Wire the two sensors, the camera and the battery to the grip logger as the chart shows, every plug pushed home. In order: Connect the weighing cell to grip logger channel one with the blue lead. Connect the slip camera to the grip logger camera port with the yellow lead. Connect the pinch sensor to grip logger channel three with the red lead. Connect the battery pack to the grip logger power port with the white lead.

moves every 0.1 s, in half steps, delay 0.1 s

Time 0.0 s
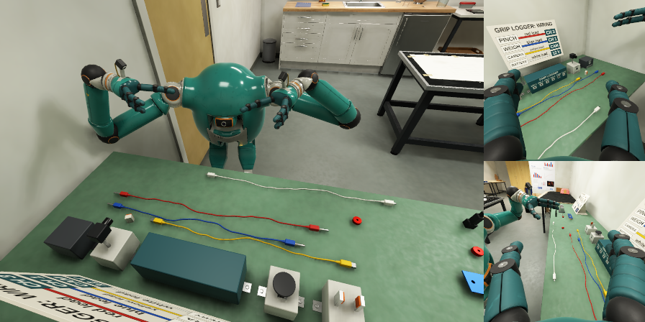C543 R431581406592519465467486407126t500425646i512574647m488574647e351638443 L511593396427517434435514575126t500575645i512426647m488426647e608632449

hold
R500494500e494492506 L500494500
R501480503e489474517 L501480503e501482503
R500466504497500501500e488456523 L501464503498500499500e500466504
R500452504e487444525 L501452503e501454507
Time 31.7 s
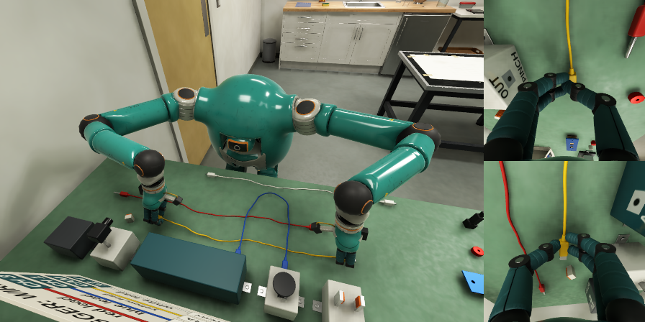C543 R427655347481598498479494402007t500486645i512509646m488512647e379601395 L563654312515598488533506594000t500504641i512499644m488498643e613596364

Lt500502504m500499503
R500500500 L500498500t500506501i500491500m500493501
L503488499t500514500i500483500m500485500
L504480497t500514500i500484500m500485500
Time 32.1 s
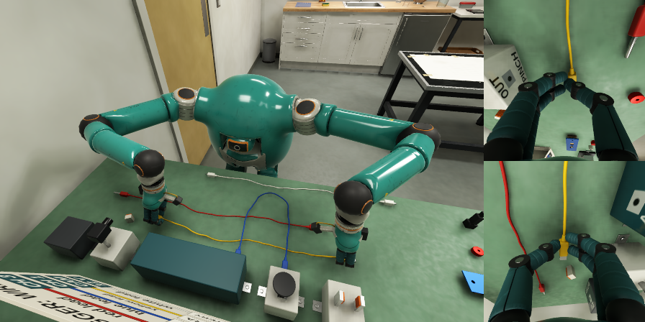C543 R427654347481598498479494402007t500486645i512509646m488512647e379601395 L563653312515598488533506594000t500510646i512493646m488492647e613596364

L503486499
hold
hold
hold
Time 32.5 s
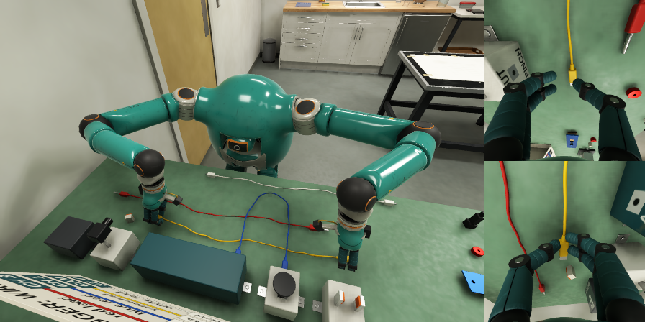C543 R427654347481598498479494402007t500486645i512509646m488512647e379601395 L564651312515598488533506594026t500522646i512479647m488479647e614596364

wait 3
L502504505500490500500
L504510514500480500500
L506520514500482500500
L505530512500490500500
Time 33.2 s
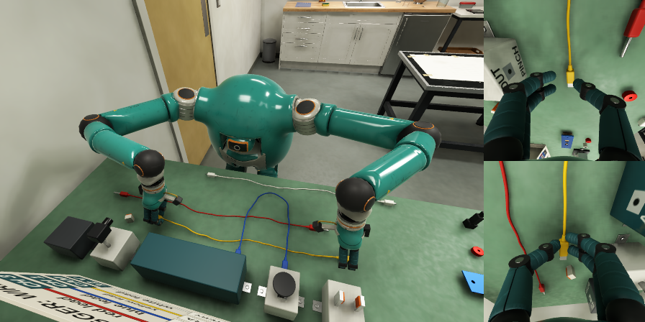C543 R427654347481598498479494402007t500486645i512509646m488512647e379601395 L564652313516598490524506597026t500522646i512479647m488479647e614596365

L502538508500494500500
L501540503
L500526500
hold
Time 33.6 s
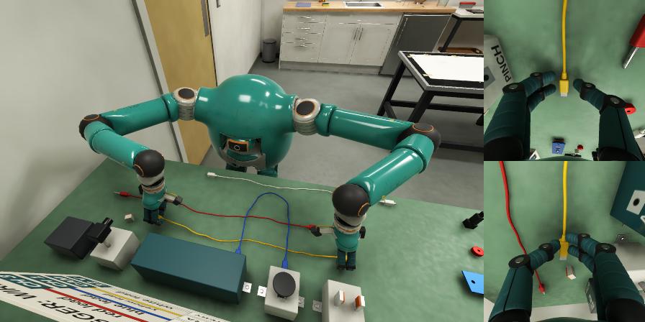C543 R427654347481598498479494402007t500486645i512509646m488512647e379601395 L565659315517598490521506598025t500522645i512479647m488479647e615598365

hold
hold
Lt500496500i500505500m500506500
hold
Lm500506500
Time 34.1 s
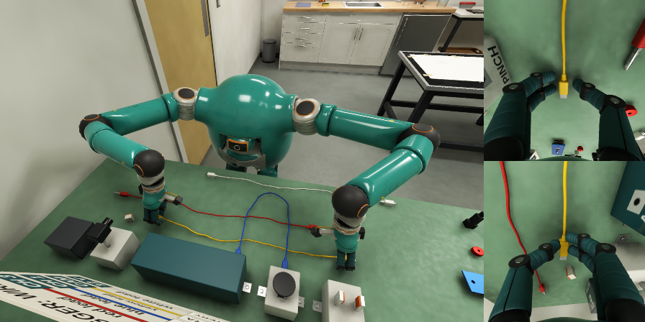C543 R427654348481598498479494402007t500486645i512509646m488512647e379601395 L565659315517598490521506598021t500520645i512481647m488483647e615598365

Lt500496500i500505500m500506500
Lt500496500i500505500m500506500
Lt500496500m500506499
Lt500501500i500505500m500501499
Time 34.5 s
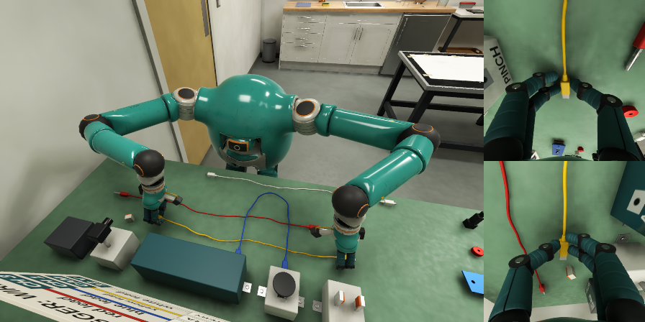C543 R427654348481598498479494402007t500486645i512509646m488512647e379601395 L565659314516598490520507598014t500517645i512483647m488488647e615598365

Lt500501500i500505500
Li500505500
Li500505500
Li500506500
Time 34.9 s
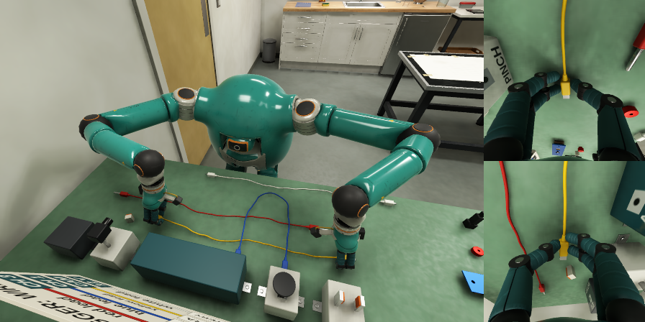C543 R427655347481598498479494402007t500486645i512509646m488512647e379601395 L565659314516598489520507598014t500518645i512485647m488488647e615598365

hold
Li500506499
Li500507499
hold
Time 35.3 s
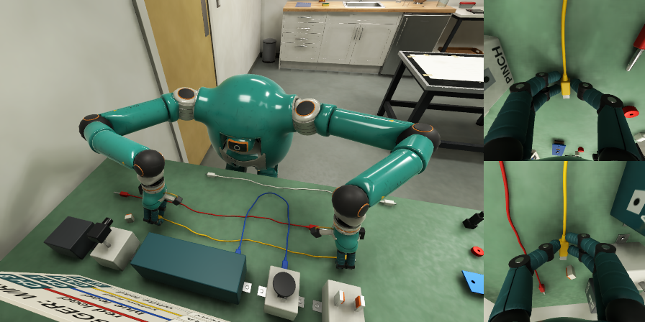C543 R427655347481598498479494402007t500486645i512509646m488512647e379601395 L564659314516598489520508598013t500518646i512487647m488488647e615598365

Li500506500
Li500505500
Li500506500
hold
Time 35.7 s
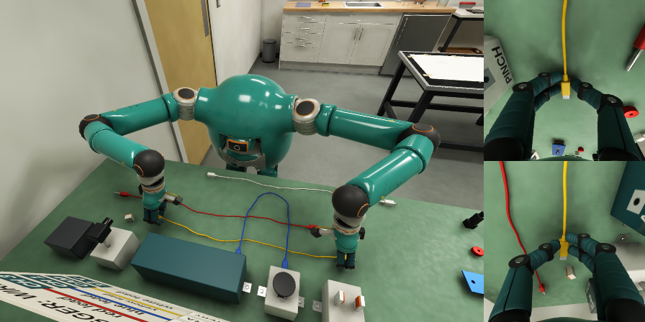C543 R427654347481598498479494402007t500486645i512509646m488512647e379601395 L564659314516598489520508598012t500518646i512490647m488488647e615598365

Lt500490496i500508496m500507497
Lt500481492i500515493m500514494
Lt500475487i500520489m500520491
L501502503
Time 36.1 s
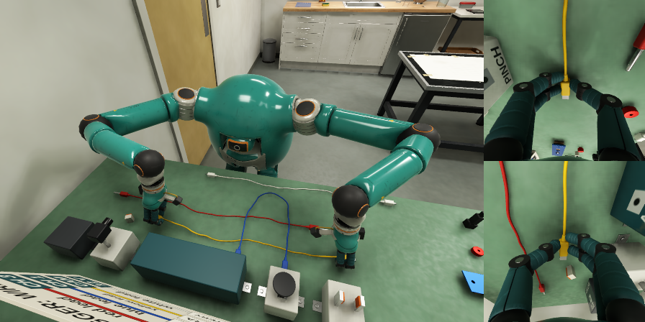C543 R427655347481598498479494402007t500486645i512509646m488512647e379601395 L565660314516598489520507598007t500515644i512492646m488489646e615598365

L501492503
L499480502i500519491
L497468501t500482491i500515493m500515493
L497472501t500484493i500513494m500513494
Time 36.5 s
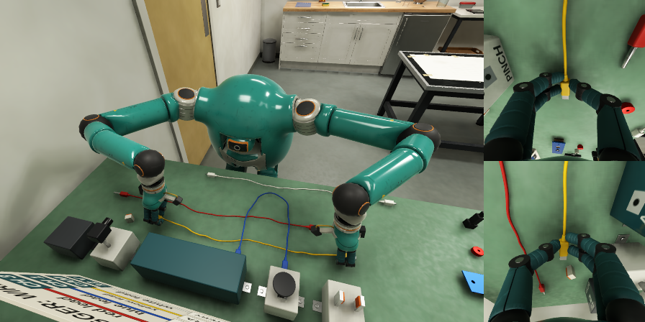C543 R427654347481598498479494402007t500486645i512509646m488512647e379601395 L564656315516598490521506598007t500515644i512492646m488489646e615597365

L498486499
hold
L500500500
hold
R502484501500498500500 L499484502500504500500
